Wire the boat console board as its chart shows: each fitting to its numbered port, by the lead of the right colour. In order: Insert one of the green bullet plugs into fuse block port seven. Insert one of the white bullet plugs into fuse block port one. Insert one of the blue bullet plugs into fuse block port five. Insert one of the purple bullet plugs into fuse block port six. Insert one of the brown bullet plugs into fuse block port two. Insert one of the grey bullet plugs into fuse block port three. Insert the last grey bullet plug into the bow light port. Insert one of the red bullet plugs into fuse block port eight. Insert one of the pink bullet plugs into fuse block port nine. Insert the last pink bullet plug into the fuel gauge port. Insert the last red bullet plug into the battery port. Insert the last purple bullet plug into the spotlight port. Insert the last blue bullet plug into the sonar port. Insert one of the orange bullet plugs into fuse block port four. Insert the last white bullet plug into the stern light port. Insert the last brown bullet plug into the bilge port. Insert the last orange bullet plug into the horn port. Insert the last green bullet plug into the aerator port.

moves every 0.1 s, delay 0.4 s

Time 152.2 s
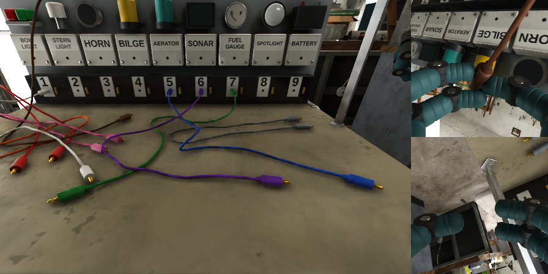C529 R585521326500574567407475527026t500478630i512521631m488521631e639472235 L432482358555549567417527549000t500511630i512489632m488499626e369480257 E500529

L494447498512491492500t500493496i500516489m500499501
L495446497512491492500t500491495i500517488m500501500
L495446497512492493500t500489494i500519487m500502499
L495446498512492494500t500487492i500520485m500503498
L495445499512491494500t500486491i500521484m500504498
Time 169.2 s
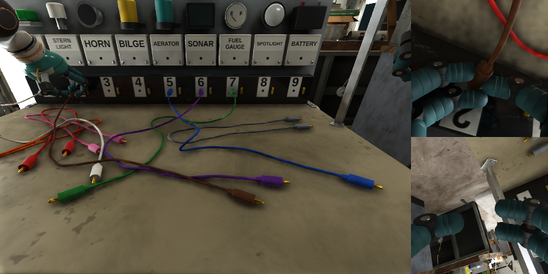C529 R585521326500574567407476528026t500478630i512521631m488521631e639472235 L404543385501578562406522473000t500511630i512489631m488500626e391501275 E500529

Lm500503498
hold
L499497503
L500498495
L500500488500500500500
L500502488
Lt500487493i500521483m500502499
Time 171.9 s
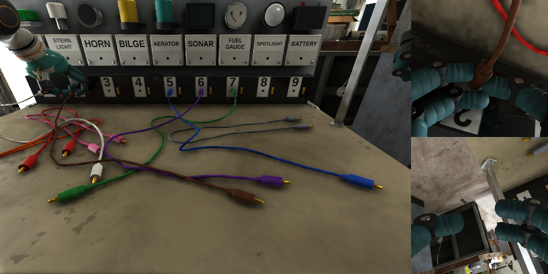C529 R585521326500574567407476528026t500478630i512521631m488521631e639472235 L404542385501579561406522473000t500511630i512489631m488501625e392500276 E500529

L499497504t500502500i500498500m500497500
L499498502t500503500i500497500m500496501
L499499499504496497500t500504500i500496500m500494501
L500500496507493494500t500505500i500496499m500486504
L500501493509493492500t500502500i500498499m500483506
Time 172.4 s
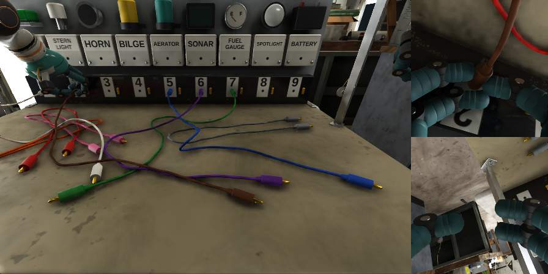C529 R585521326500574567407476528026t500478630i512521631m488521631e638472236 L404542385501579562406522473000t500511630i512488631m488501625e391500276 E500529

L499502491509493492500t500493499i500506499m500497505
L499502490509493493500i500505500m500501504
L500501491508494494500t500493500i500505500m500503501
L500502495505496496500t500501500i500500499m500505500
Lt500502500i500500499m500505500
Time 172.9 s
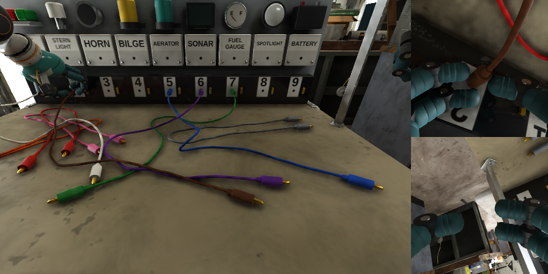C529 R585521326500574567407476528026t500478630i512521631m488521631e638472235 L404542384501573569410531469013t500517630i512483631m488490627e388504270 E500529

Lm500505500
L500500501500500500500t500494497i500505498m500502498
L500500502t500487492i500511495m500506495
L500499504t500482487i500516491m500510491
L500498507t500486490i500515492m500508494
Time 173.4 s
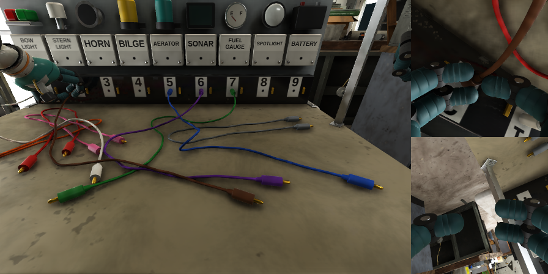C529 R585521326500574567407476528026t500478630i512521631m488521631e639472235 L403542381501564576417543465004t500511630i512487631m488492631e385509263 E500529

L501497511t500487492i500517489m500506496
L502497512t500491496i500511494m500505498
L502496512t500493498i500509496m500503500
L502497510t500495500i500507498m500502501
L503496510t500497501i500505499m500500502
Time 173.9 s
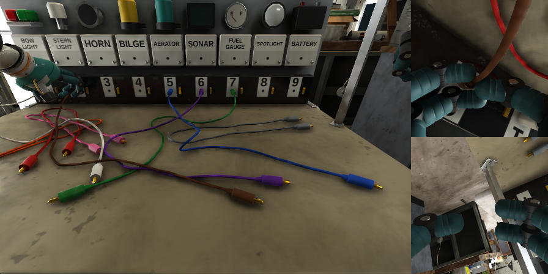C529 R585521326500574567407476528026t500478630i512521631m488521631e639472236 L403543381501565576417543465000t500504624i512491629m488499625e385509264 E500529

Lt500499502i500503499m500498502
Lt500501503i500501500m500496503
hold
hold
hold
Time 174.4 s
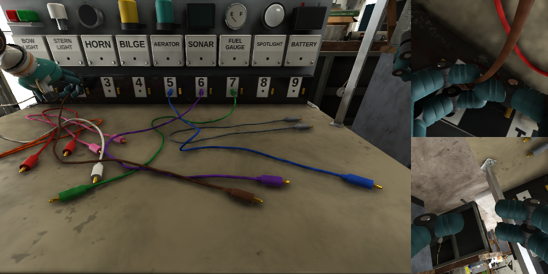C528 R585521326500574567407475527026t500478630i512521631m488521631e639472236 L403543383501565576417542465000t500505624i512492629m488499626e386509266 E500529

L500498505t500502504i500498501m500495504
L499500501500500500500t500507505i500494501m500489504
L499501501t500513505i500489501m500485504
L500499500t500514504i500488501m500482504
L501491496t500510501i500489501m500482504
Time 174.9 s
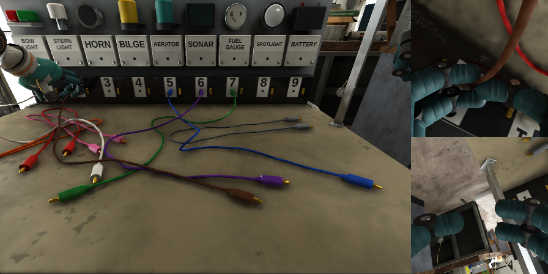C528 R585521326500574567407476527026t500478630i512521631m488521631e639472236 L403543383501565576417542465000t500506624i512493629m488499626e386509266 E500529

L503482490i500491501m500482505
L506475481499501500500i500497501m500493502
L512472473499503500500m500499500
L523480468499507501500i500502500m500503500
L534492466499512502500
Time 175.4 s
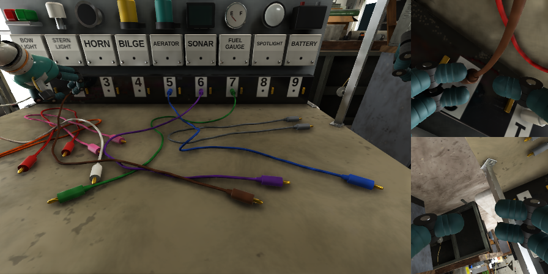C529 R585521326500574567407476528026t500478630i512521631m488521631e639472235 L403540381501565576416542465023t500521630i512480630m488481630e385508264 E500529

L540500467499515502500m500502500
L543504470499517502500
L547505476499518503500
L550504482498519503500
L553502489499519503500
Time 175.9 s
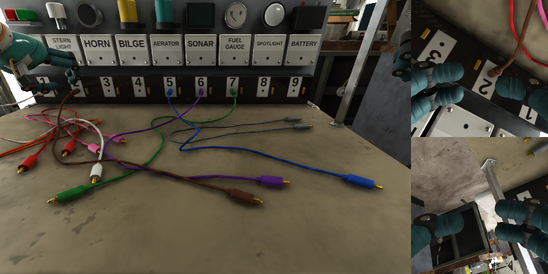C529 R585521326500574567407475528026t500478630i512521631m488521631e639472235 L415531365509566575412540475026t500522630i512479631m488479631e377505256 E500529

L553501494499518502500
L554502496499518502500
L554501496500518503500
L554501496500518503500
L553501497500518503500
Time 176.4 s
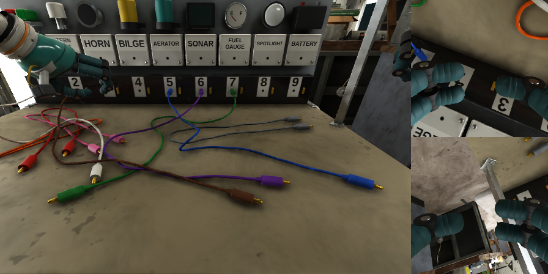C529 R585521326500574567407476528026t500478630i512521631m488521631e638472235 L442533354529568567406534506026t500522630i512479631m488479631e378505257 E500529

L553501497501518503500
L553501497501518502500
L554501497501518502500
L554501497501518503500
L554501496501517503500
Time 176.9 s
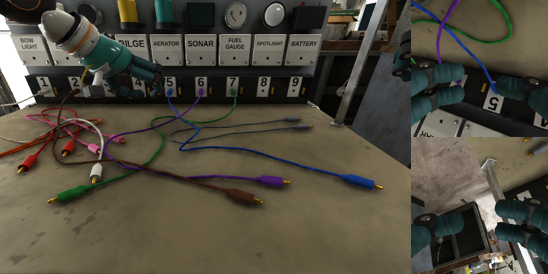C529 R585521326500574567407476528026t500478630i512521631m488521631e638472235 L471534352546570554412529537026t500522630i512479631m488479631e389507269 E500529

L553501496501517502500
L554501497502518502500
L554501498502518502500
L553501497502517502500
L554501496502517502500
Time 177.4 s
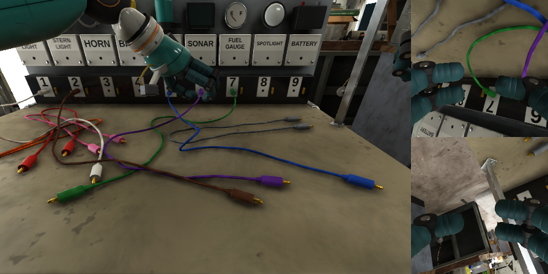C529 R585521326500574567407476528026t500478630i512521631m488521631e638472235 L501535350558572538427524564026t500522630i512479631m488479631e406507282 E500529

L554502497503517502500
L553503497503515502500
L549506497502511501500
L542511497501507501500
L527517498
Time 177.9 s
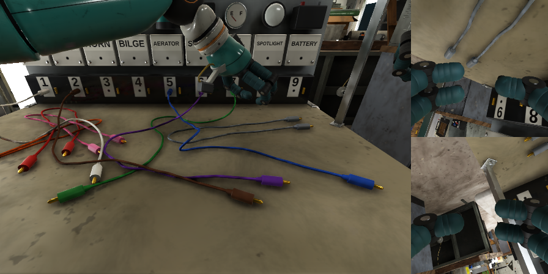C529 R585521326500574567407476528026t500478630i512521631m488521631e639472235 L531535348565573520452519586026t500522630i512479631m488479631e430503292 E500529

L513518499
L503512500
L500504500
hold
hold
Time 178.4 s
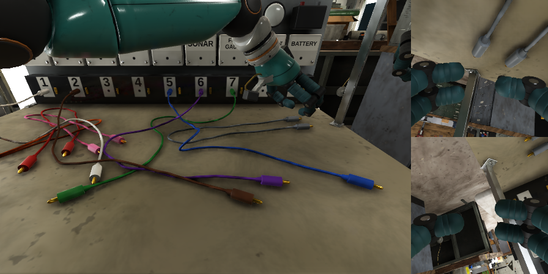C529 R585521326500574567407476528026t500478630i512521631m488521631e638472235 L552541346566574511465517592026t500522630i512479631m488479631e455500292 E500529

L493507501500502500500
L488513501501503499500
L490517501500502499500
L498516500500501500500
L508511500
L515505501
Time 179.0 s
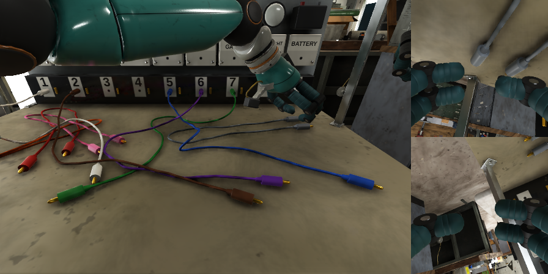C529 R585521326500574567407476528026t500478630i512521631m488521631e638472235 L551544346566574511466516593026t500522630i512479631m488479631e456501292 E500529

L518501501t500499500
L516501500
L510501500
hold
hold
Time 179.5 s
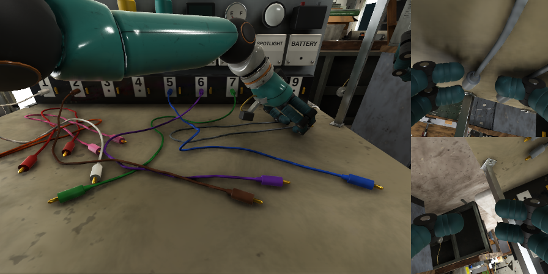C529 R585521326500574567407476528026t500478630i512521631m488521631e639472235 L551551347567574510468516593026t500522630i512479631m488479631e459503290 E500529

hold
L500501500499499500500
L500501500499498500500
L500503500
L500505500
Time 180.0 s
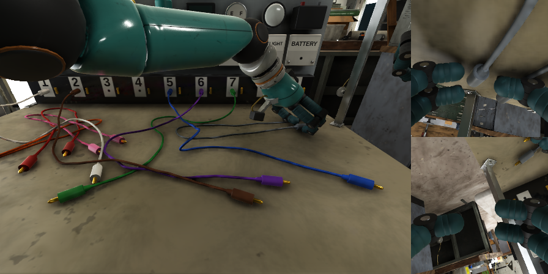C529 R585521326500574567407476528026t500478630i512521631m488521631e639472235 L556551347567574510468516593025t500521629i512479631m488479631e464501289 E500529

hold
Lt500501500
Lt500495500i500505501m500505500
hold
Lm500505499
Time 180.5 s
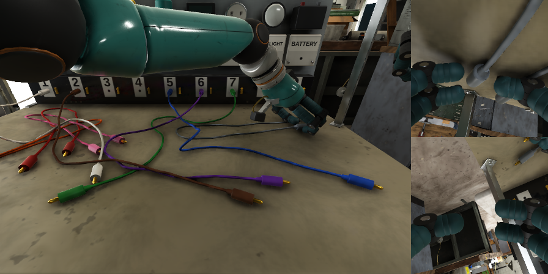C529 R585521326500574567407476528026t500478630i512521631m488521631e639472235 L557551347566574511466516593025t500521629i512479630m488479631e464502289 E500529

Lt500497500i500505500m500505499
Lt500497500i500505500m500505500
Lm500505500
Lt500497500m500505500
Lt500497500i500505501m500505500
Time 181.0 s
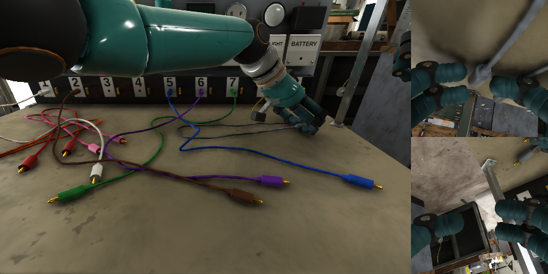C529 R585521326500574567407476528026t500478630i512521631m488521631e639472236 L557551347566574511466517593017t500517629i512482630m488484631e464502289 E500529

Lt500496500m500505500
Lt500501500m500505500
Li500505501m500505500
Li500505500m500505500
Lm500505500
